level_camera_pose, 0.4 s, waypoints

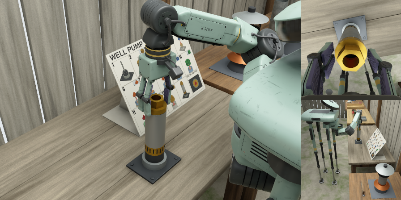R 24 509 746, 0 100 0, 79 0 61, 66. Base. Camera 740, 1 56 83, 100 -2 0
R506627437500600500579500561066 B500500500

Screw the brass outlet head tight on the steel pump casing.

R506627437500600500556500583049
